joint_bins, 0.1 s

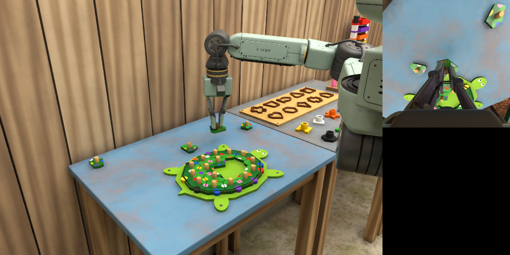R joints 62 99 -83 100 -81 95 -106, 728 -101 85, 1 -1 -100, -58 -81 0, 10. Torso joints 573. Base. Camera 28 551 497, 72 -56 -41, -63 -78 -3

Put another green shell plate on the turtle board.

135 128 130 147 130 126 143 15 128 128 128 128
